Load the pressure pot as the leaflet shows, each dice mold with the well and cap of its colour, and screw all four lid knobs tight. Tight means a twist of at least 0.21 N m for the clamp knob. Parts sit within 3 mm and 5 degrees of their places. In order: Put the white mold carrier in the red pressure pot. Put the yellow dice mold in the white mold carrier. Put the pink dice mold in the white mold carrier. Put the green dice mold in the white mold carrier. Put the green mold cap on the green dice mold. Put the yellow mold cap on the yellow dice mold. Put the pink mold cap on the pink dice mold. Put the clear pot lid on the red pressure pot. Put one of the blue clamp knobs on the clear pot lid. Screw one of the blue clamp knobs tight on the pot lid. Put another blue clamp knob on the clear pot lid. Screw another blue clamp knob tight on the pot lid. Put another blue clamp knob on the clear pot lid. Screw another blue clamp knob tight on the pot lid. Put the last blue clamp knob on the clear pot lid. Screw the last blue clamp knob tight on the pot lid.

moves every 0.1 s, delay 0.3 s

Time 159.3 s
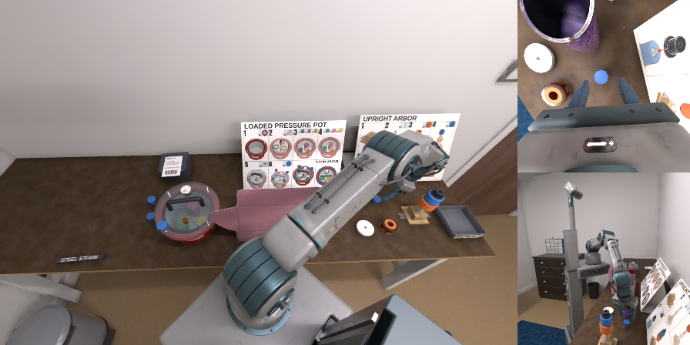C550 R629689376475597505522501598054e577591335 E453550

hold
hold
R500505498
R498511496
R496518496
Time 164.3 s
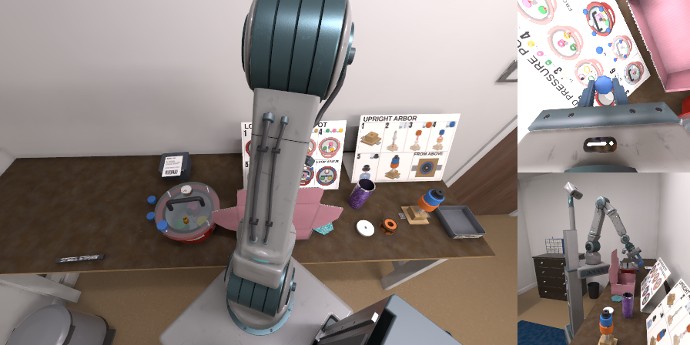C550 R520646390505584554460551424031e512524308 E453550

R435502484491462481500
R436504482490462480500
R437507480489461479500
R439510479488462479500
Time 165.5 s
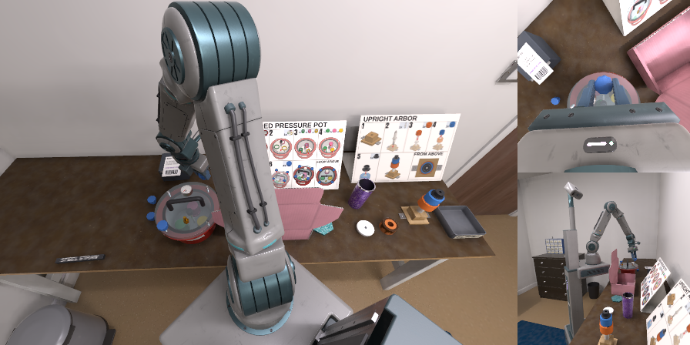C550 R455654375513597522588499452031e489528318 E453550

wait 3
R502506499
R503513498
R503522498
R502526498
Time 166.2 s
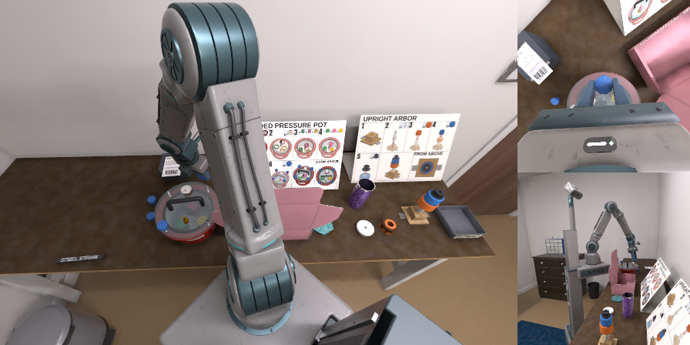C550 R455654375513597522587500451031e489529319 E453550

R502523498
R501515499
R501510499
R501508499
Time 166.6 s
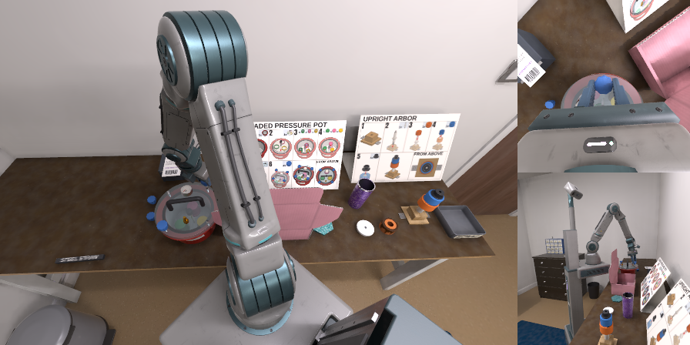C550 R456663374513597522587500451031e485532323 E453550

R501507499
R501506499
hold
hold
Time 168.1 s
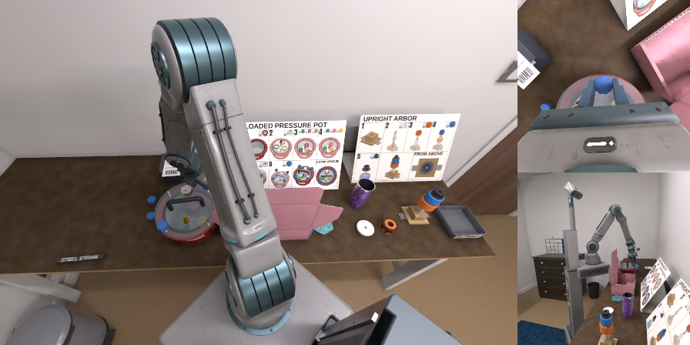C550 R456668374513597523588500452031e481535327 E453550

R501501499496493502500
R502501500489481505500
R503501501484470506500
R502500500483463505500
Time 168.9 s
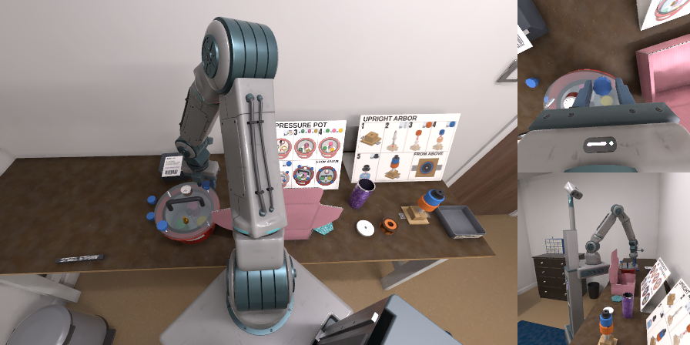C550 R456668374502600505599499488043e498539337 E453550

R501500499501461500500
R501501499501467501500
R501501499500478500500
R501500499500490500460
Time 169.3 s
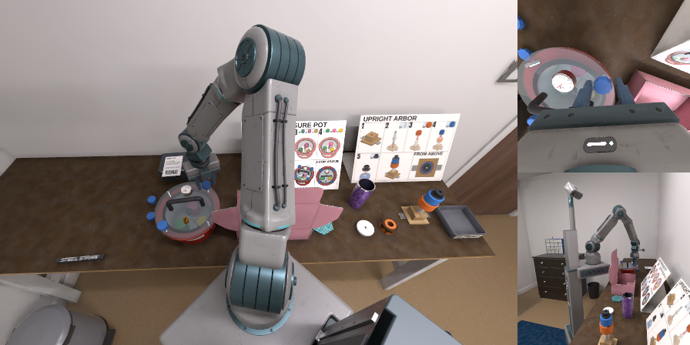C550 R456668374500600500586500551043e508543342 E453550

R500500499500497500460
R502500500500500500468
hold
hold
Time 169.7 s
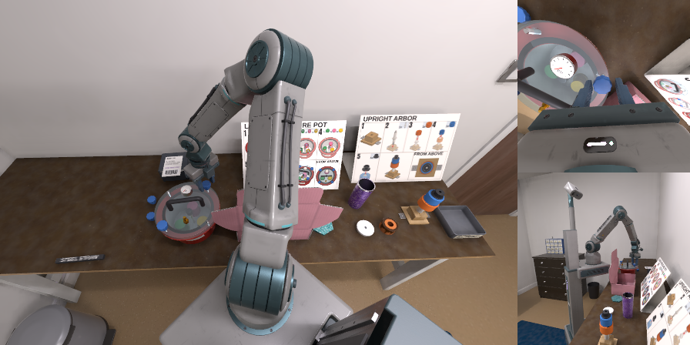C550 R456668374500600500564500577032e512545344 E453550

hold
R502501500500522500500
R502502500500544500500
R502502500499556500500
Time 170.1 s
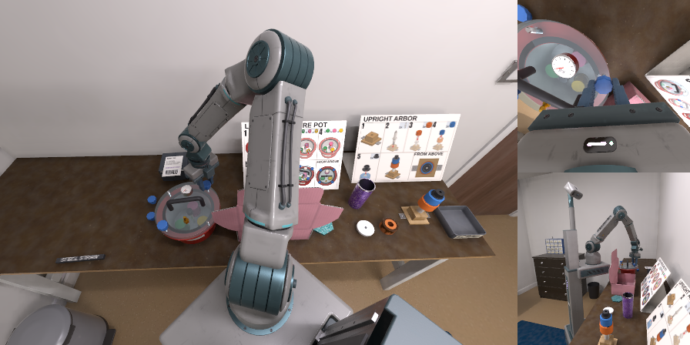C550 R456668374500600500564500577031e512545344 E453550

R502502500499560500500
R502502500499561500500
R502502501499562500500
R502502501499562500500
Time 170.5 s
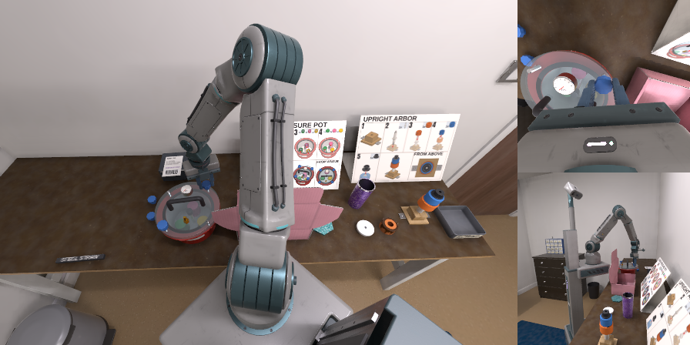C550 R456668374500600500596500527031e507542342 E453550

R502503501499562499500
R502503501500562499500
R503503501499562499500
R503503501499562499500
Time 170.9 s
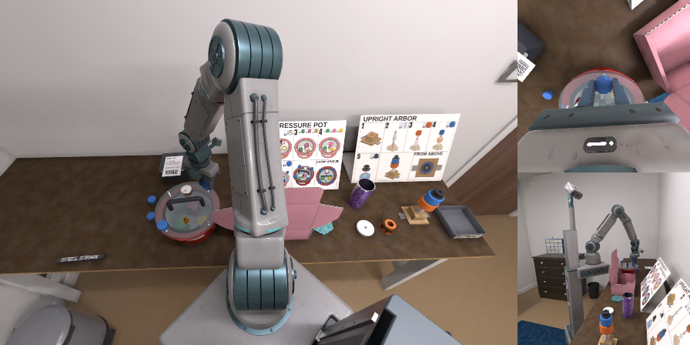C550 R456668374499600500582500442031e498539337 E453550

R503503501499562499500
R503503501499562499500
R503503501498562500500
R503503501498562500500
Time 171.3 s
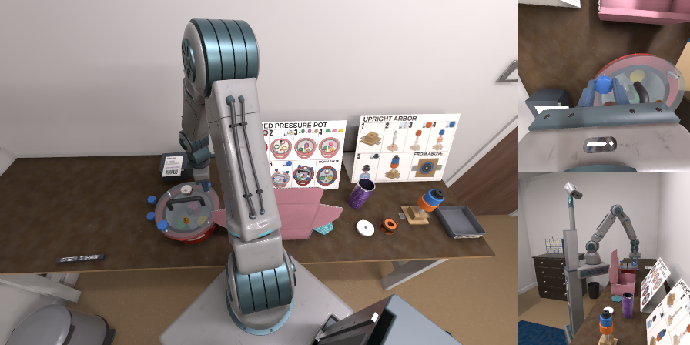C550 R456668374499600501507501400031e489536333 E453550

R503503501499563500500
R503503501499563500500
R503503501499562501500
R503503501499562501500
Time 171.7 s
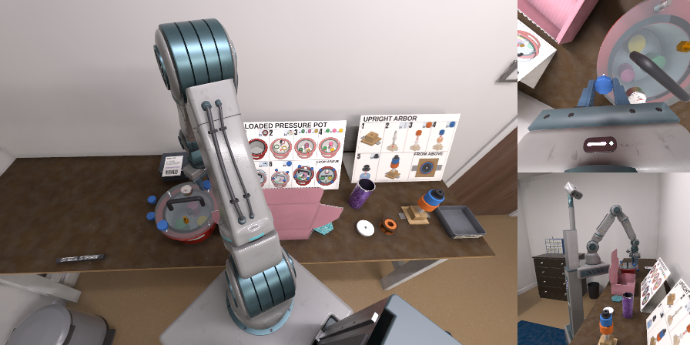C550 R456668374500600500427500432031e481536329 E453550

R503503501499562500500
R503503501500562500500
R503503501500562500500
R503504501500562500500
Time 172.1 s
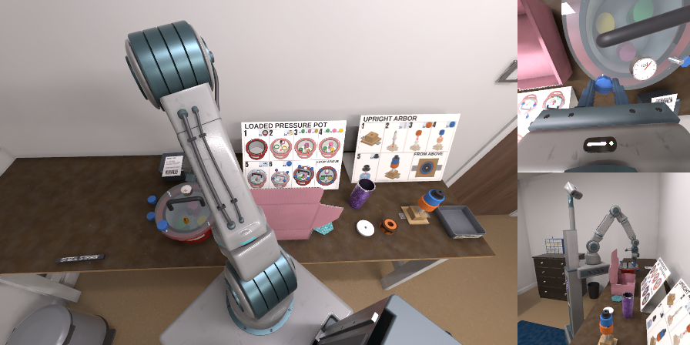C550 R456668374500600499401500514031e474536325 E453550

R503504501500562500500
R503504501500562499500
R503504501500562499500
R503504501499562500500e473515497
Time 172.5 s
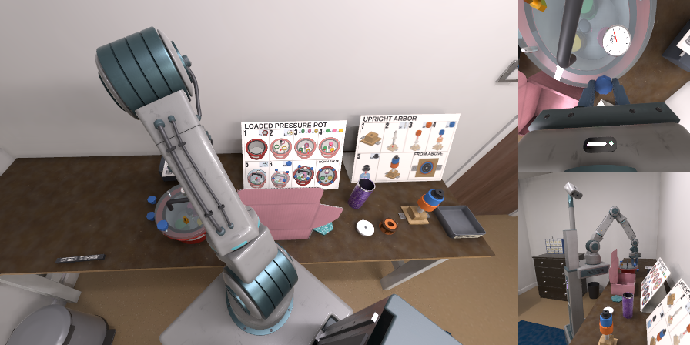C550 R455668374499600499448500585031e466537321 E453550

R503504501499562500500e474516497
R503504502499559500500
R503504502500552499500
R503504502500533499500
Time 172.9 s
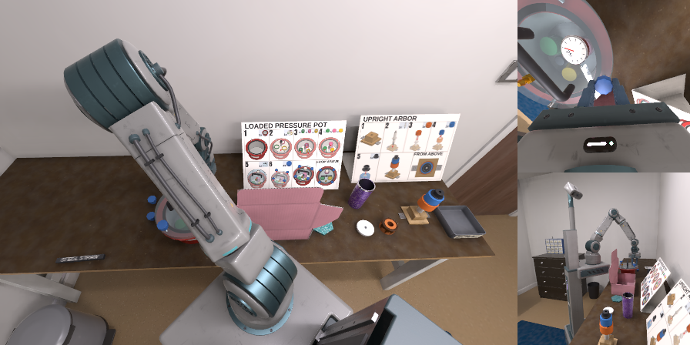C550 R456668374499600500533500594031e458540317 E453550

hold
hold
hold
R501501500500500500500
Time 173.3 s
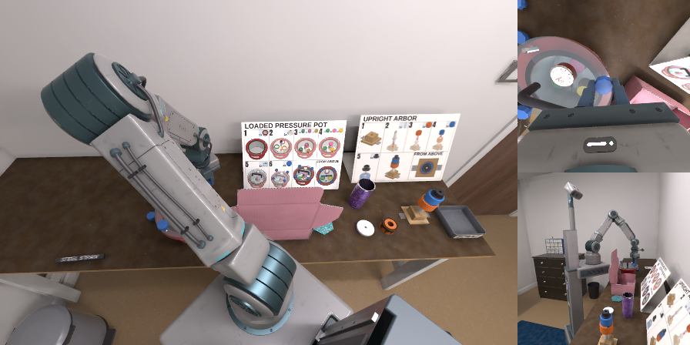C550 R455668374500600499581501559031e451543314 E453550

hold
hold
hold
R501501499
hold
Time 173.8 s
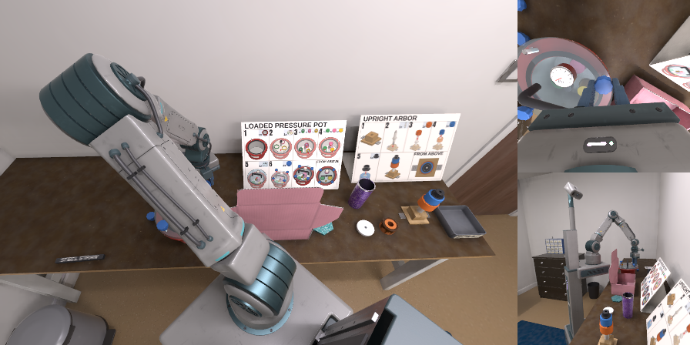C550 R455668373500600499581501559031e451543313 E453550

hold
hold
R501501499500500500512
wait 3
R501500500501496500500
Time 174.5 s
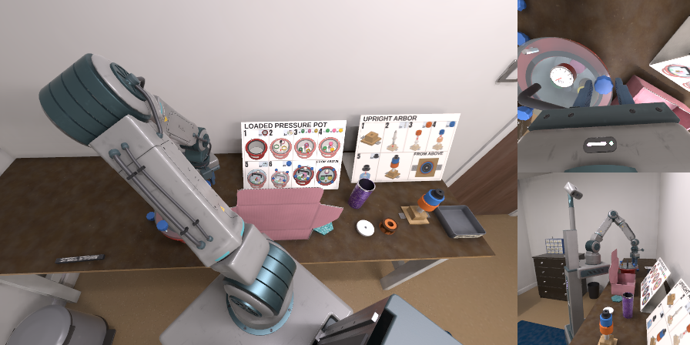C550 R455668373500600499581501559043e450543313 E453550

R502501501501478500500
R503502501501458500500
R503502501500446500500
R502501500500442500500
R501500499501440500500
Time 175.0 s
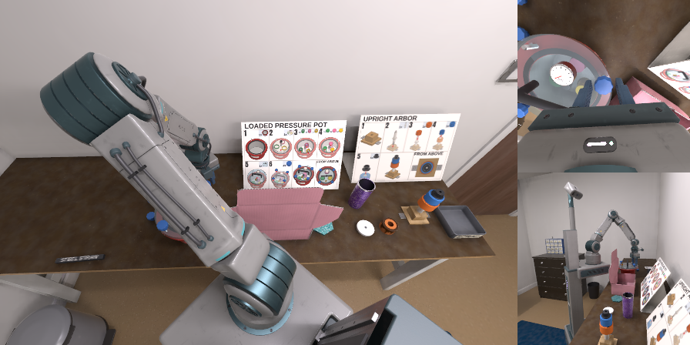C550 R455668374500600500572500569043e452542314 E453550

R501500499501439500500
R501500499500440500500
R500500499500440500500
R500500499501440500500
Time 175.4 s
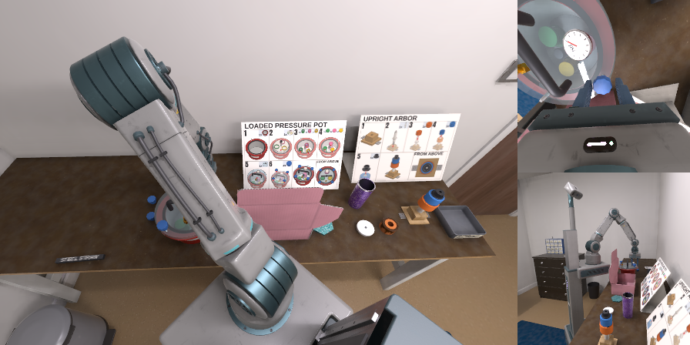C550 R456669374500600500498500600043e460539318 E453550

R501501499501440500500
R501501499500440500500
R501500499500440500500
R501500499500440500500
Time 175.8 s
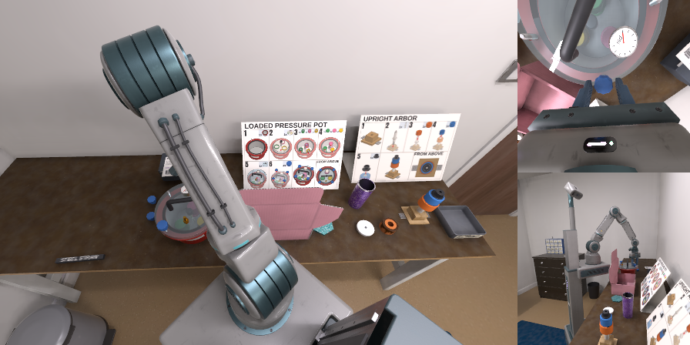C550 R456668374500600500421500562043e468537322 E453550

R501500499501440500500
R500501499501440500500
R501501499500440500500
R501501499500440500500
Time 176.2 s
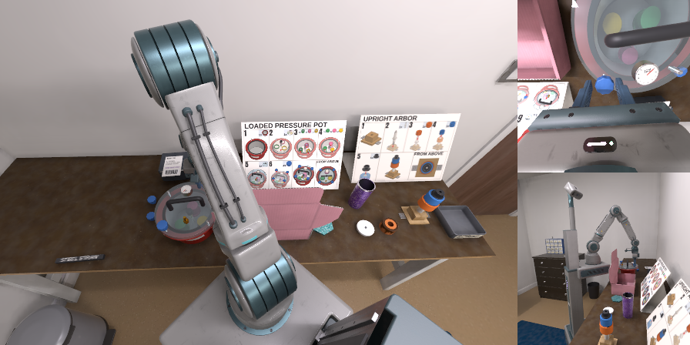C550 R456668374500600500402500478043e476536326 E453550

R501500499501440500500
R501500499501439500500
R501500499501439500500
R501501499501440500500
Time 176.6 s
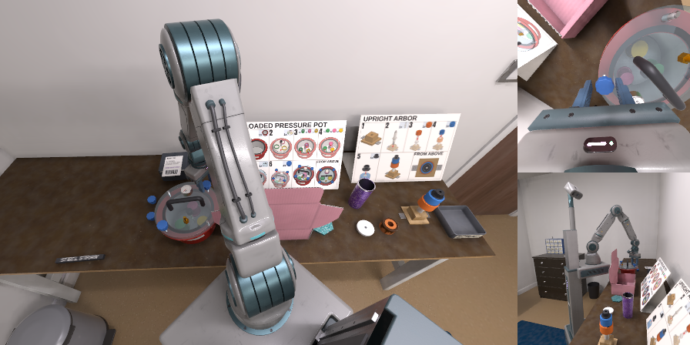C550 R456669374500600500455500411043e484536330 E453550

R501500499501440500500
R500500499500440500500
R501500499500440500500
R501501499501440501500
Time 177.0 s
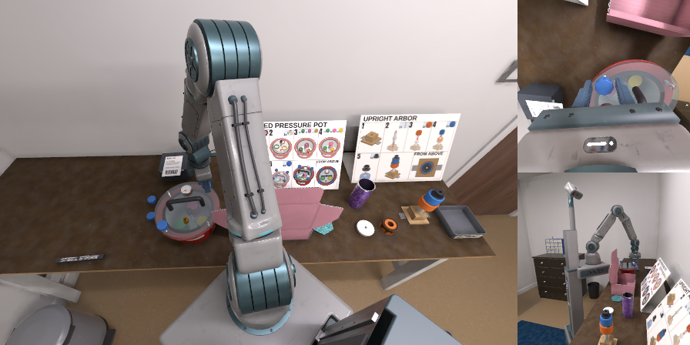C550 R456669374500600500541500409043e491537333 E453550

R501501498501440501500
R501500499501440500500
R501500499501441500500
R501500499500444500500
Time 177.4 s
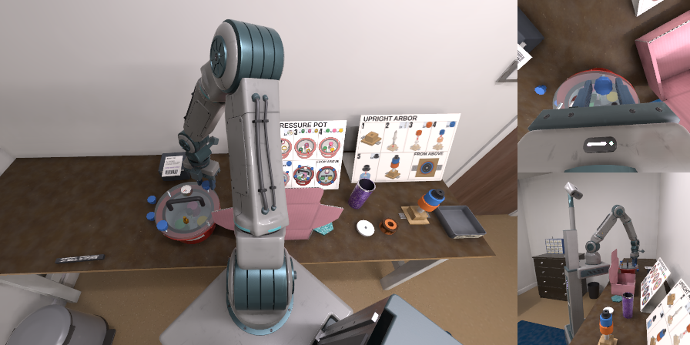C550 R456669374500600500597500474043e500539338 E453550

R501501499500452501500
R501501500500470501500
R501500499500487500460
R500500498500497500460
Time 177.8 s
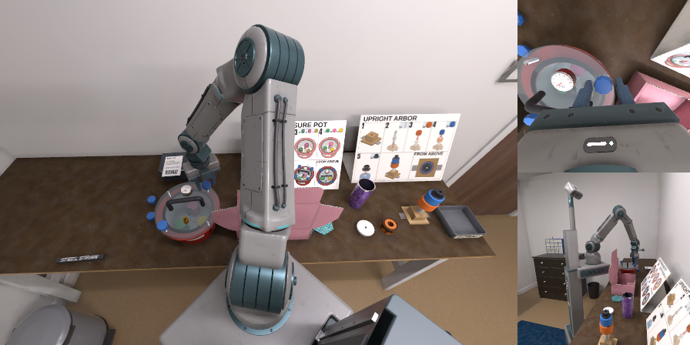C550 R456668374500600500583500556043e508543343 E453550

R500501498500500500460
R501501500501500500490
R501501500501505500490
R501501500500524500490
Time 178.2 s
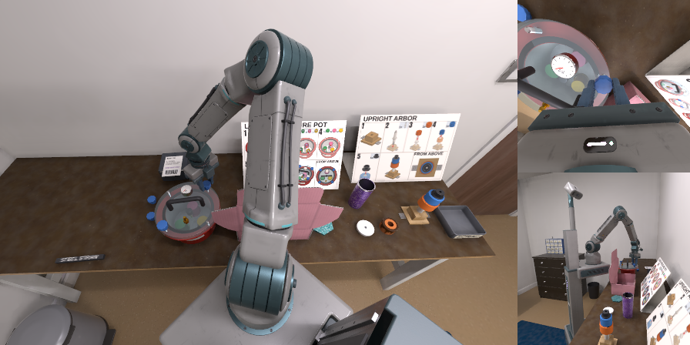C550 R456668374500600499564500577031e512545344 E453550

R501501500500543500500
R501501500500554500500
R501501500499559500500
R501501500499561500500
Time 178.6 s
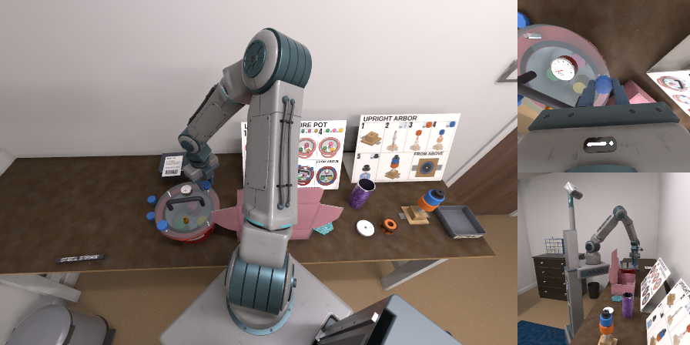C550 R456668374500600500574500567031e510544344 E453550

R501501500499561500500
R502502500499561500500
R502502500499561500500
R502502500499561499500
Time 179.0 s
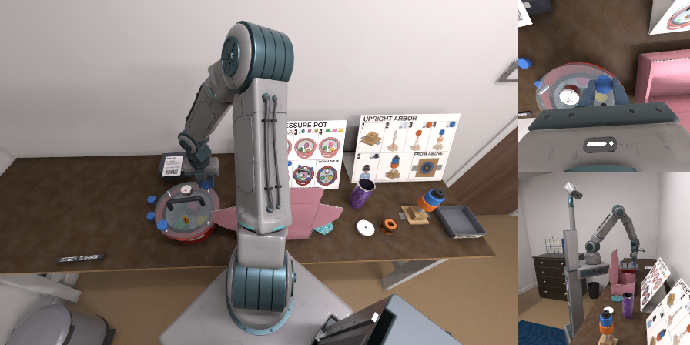C550 R456668374500600500600500491031e501540339 E453550

R502502500499561499500
R502502500499561499500
R503502500499561499500
R503502500498561500500
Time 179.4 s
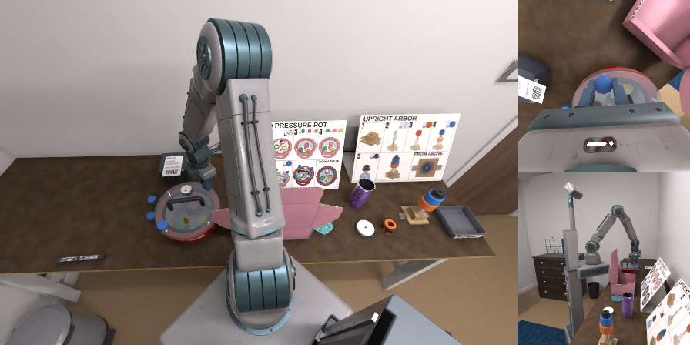C550 R455668374499600500556500417031e493537335 E453550

R503502500498561500500
R503502500498561500500
R503502500498561500500
R503502500498561500500
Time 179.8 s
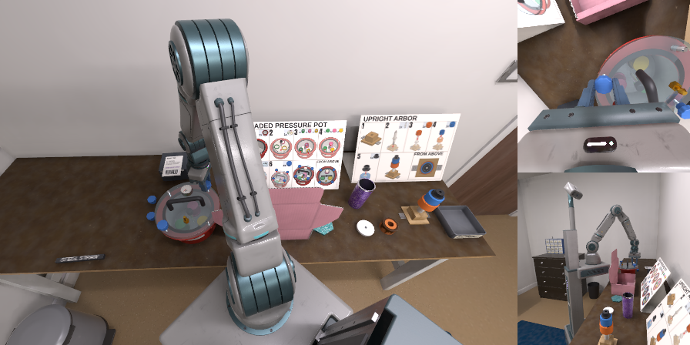C550 R456668374500600501471501404031e485536330 E453550

R503502500498561501500
R503502500499561501500
R503503500499561501500
R502503500500561501500
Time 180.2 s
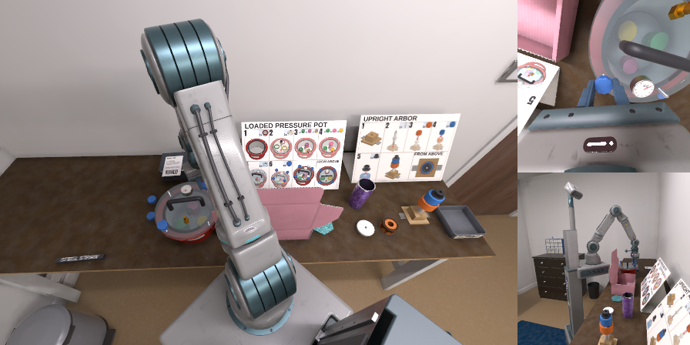C550 R456668374501600500407501462031e477536326 E453550

R502503500500561500500
R502503500500561500500
R502503500500561500500
R503503500500561500500
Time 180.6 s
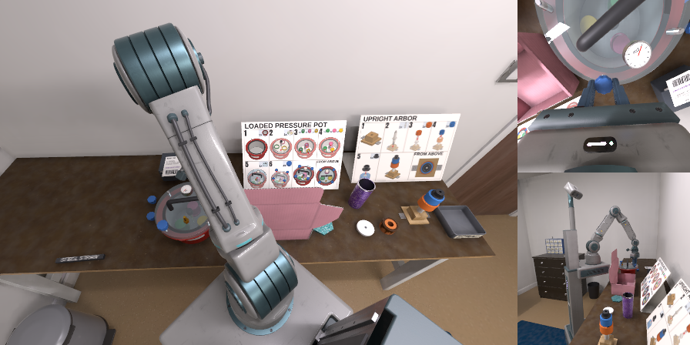C550 R456668374500600500412500548031e469537323 E453550

R503503500500561500500e476513497
R503503501499561500500
R503503501499560500500
R503503501499557500500
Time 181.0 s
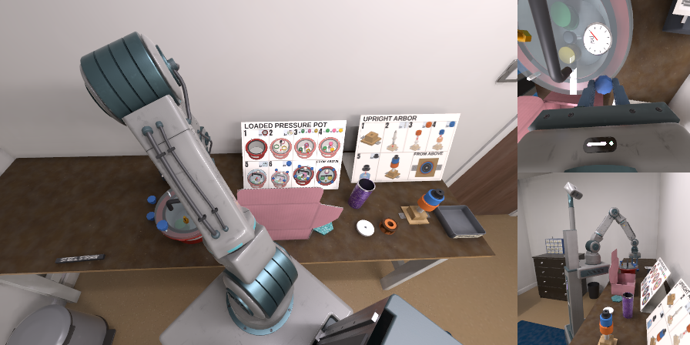C550 R456668374500600500482500598031e461538319 E453550

R503503501500550500500
R503503501500530500500
R503503502500511500500
hold
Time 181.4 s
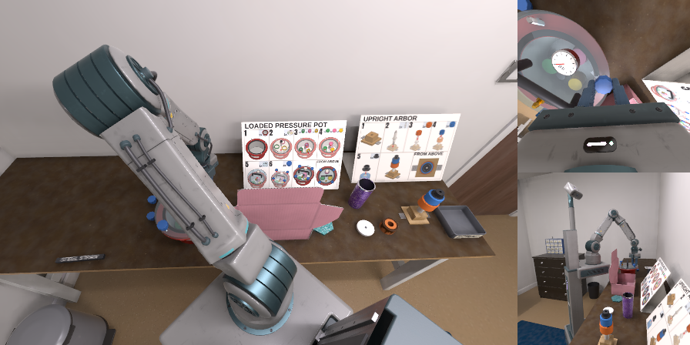C550 R456668374500600500563500577031e454541315 E453550

hold
R501501500
hold
hold
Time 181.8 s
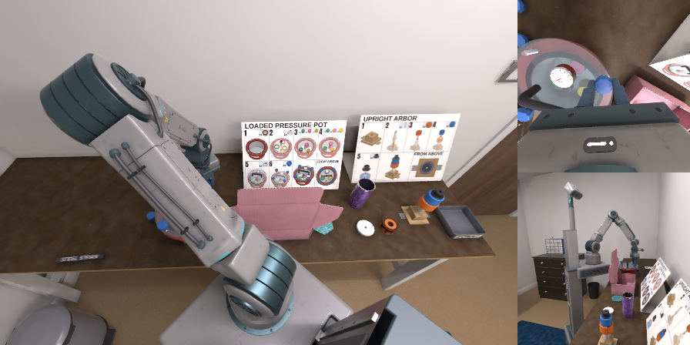C550 R455668374500600500582500558031e451543314 E453550

hold
R501501499500500500500
hold
hold
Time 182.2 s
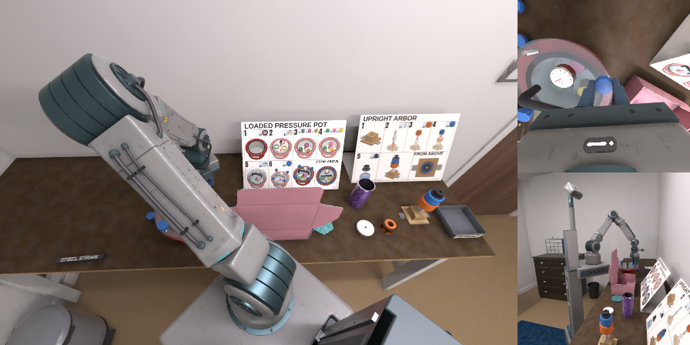C550 R455668374500600500582500558031e451543313 E453550

hold
R501501499500500500512
hold
R501501499500499500500
R502501500500484500500
R502501501500463500500
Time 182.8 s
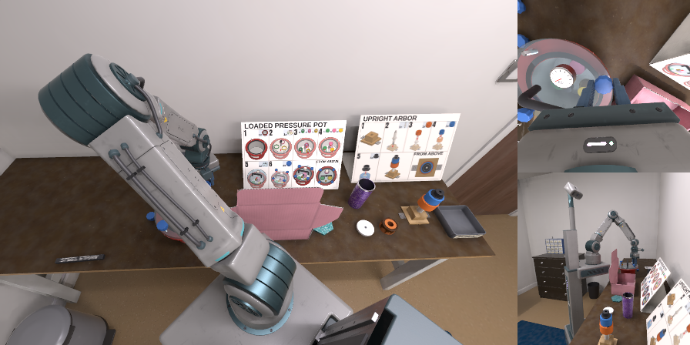C550 R455668373500600500582500557043e450543313 E453550

R502501501500449500500
R502501500501443500500
R501500499501440500500
R501500499501439500500
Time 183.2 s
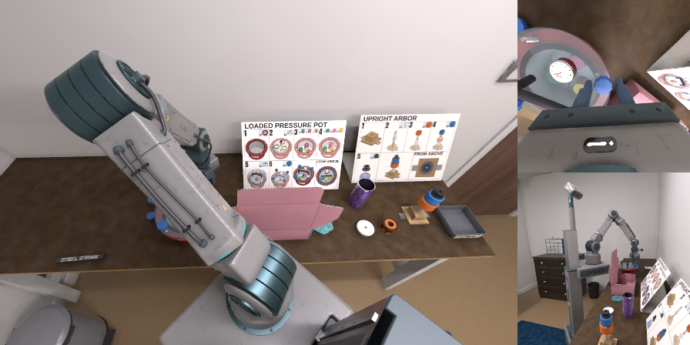C550 R456668374500600500565500576043e453542315 E453550

R501500499500440500500
R501501499500440500500
R500500499501440500500
R501500499501440500500
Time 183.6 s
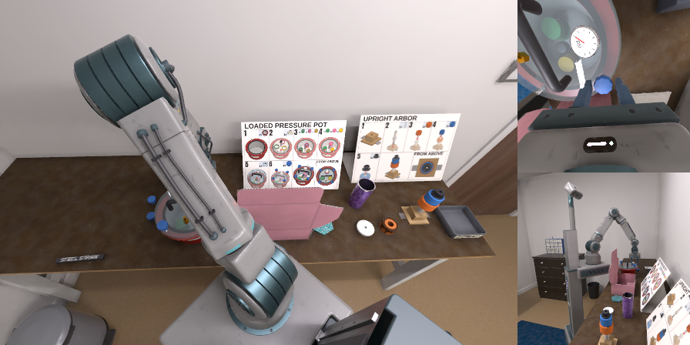C550 R456669374500600500485500599043e461538319 E453550

R501500499500440500500
R501500500500440500500
R501501499501440500500
R500501498501439500500
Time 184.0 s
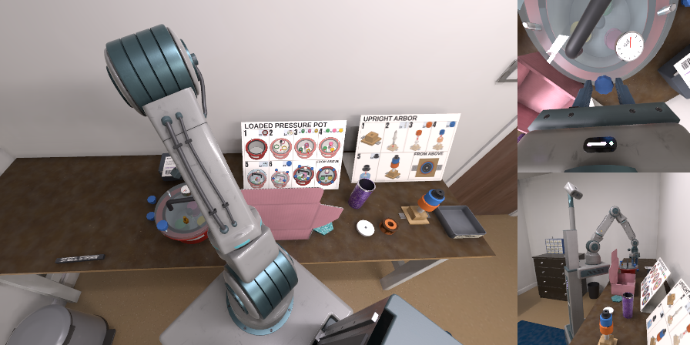C550 R456669374500600500414500551043e469537323 E453550

R500500498500439500500
R501500500500440500500
R502501500501440500500
R501501499501440500500
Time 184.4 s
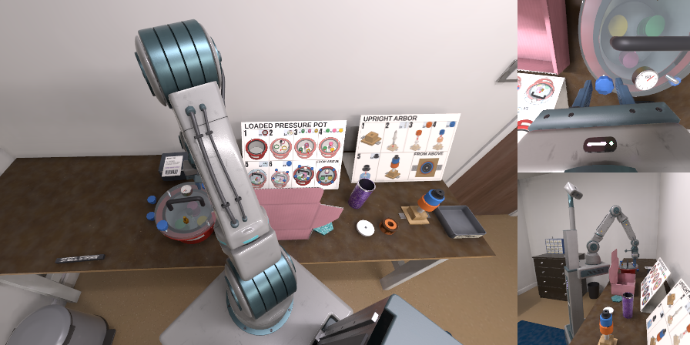C550 R456669374500600500406500465043e477536326 E453550

R500500498501440500500
R501500499501440500500
R501500499500440500500
R501500499500440500500
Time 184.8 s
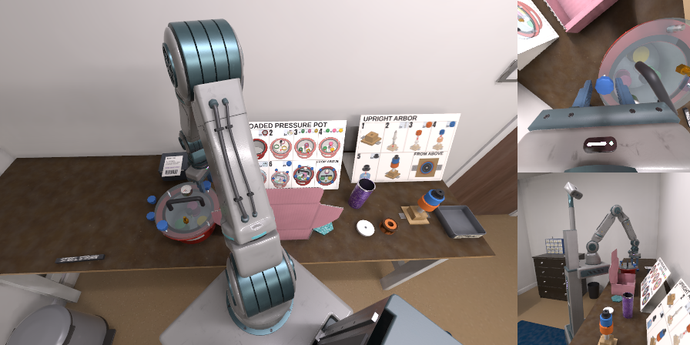C550 R456669374500600500468500405043e485536330 E453550

R501500499501440500500
R501501498501440501500
R501501499501440501500
R501500499501440500500
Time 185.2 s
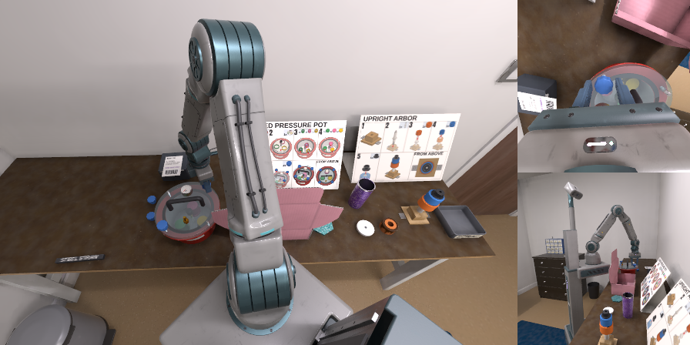C550 R456668374500600500553500415043e492537334 E453550

R501500499501440500500
R500500499501440500500
R501501499500443500500
R501501499500447500500
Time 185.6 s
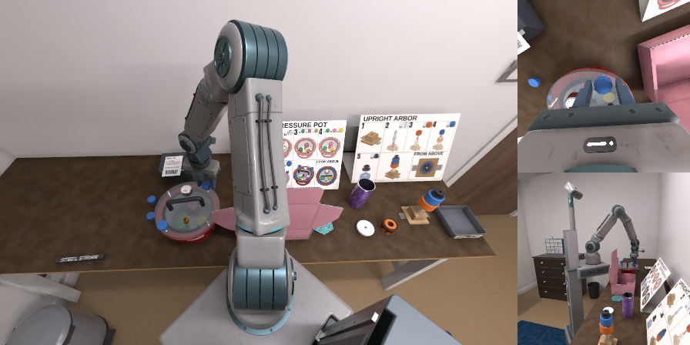C550 R456669374500600500599500487043e501540338 E453550

R501500499500462501500
R501500499500481501460
R501500499500494500460
R500501499500499500461
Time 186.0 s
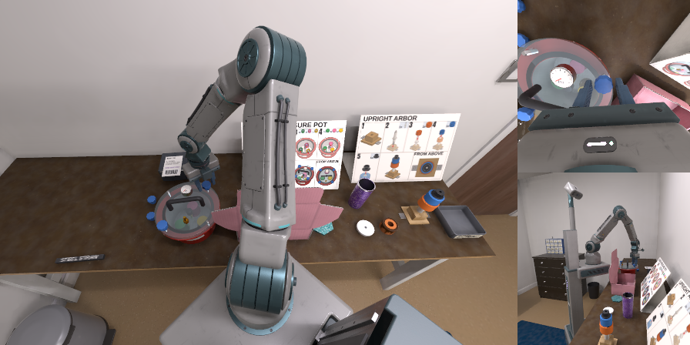C550 R456669374501600500576500565043e509544343 E453550

hold
hold
hold
R501501499500522500500
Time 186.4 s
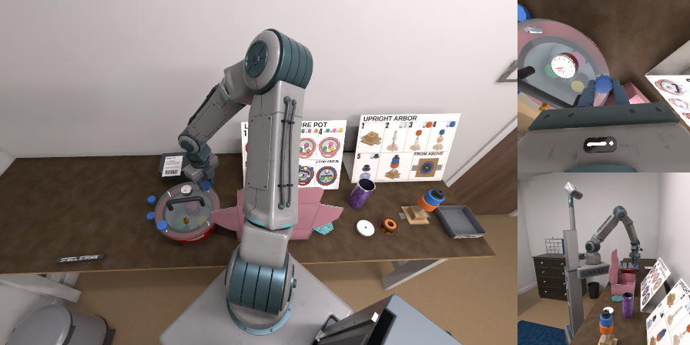C550 R456669374500600499564500577031e512545344 E453550

R501501499500543500500
R501501499500554500500
R501501500499556500500
R501501500499557500500
R501502500499557500500
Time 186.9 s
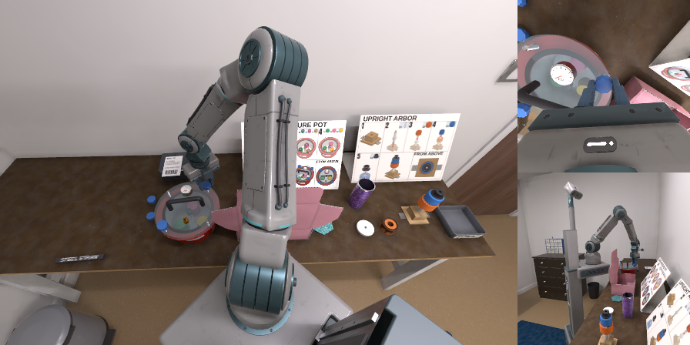C550 R456669374500600500584500554031e508543343 E453550

R501502500500558500500
R501502500499558500500
R502502500499557500500
R502502500499557500500
